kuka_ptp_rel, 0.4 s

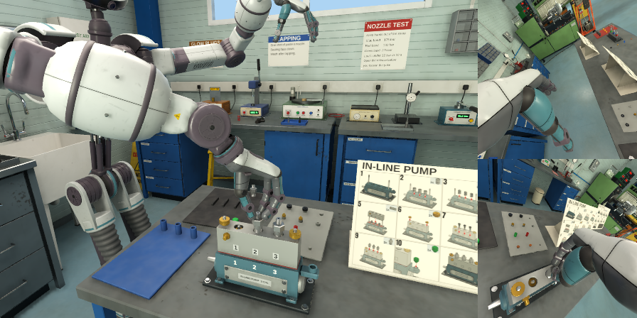R joints 114 57 -125 103 91 -30 3, 687 -250 212, 1 0 -100, 75 66 1, 9, tips 21 43 153, 33 73 155, 9 71 155. L joints 106 61 -58 106 71 -105 52, 636 371 632, -1 0 -100, -96 -27 1, 119, tips 21 14 152, 30 -130 154, 6 -130 154. Torso joints 558. Base. Camera 873 -817 540, -36 88 -32, 93 37 -3

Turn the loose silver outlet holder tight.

R: PTP_REL {A1 -10.28, A2 2.14, A3 13.52, A4 5.57, A5 -30.03, A6 -15.02, A7 41.57}
R: GRIP(7.3)
R: SET_thumb({thumb_x 0.4, thumb_y 1.9, thumb_z 0.3})
R: SET_middle({middle_x 0.0, middle_y 1.1, middle_z 0.1})
L: PTP_REL {A1 -0.21, A2 0.01, A3 -0.11, A4 -0.18, A5 -0.06, A6 0.20, A7 -0.12}
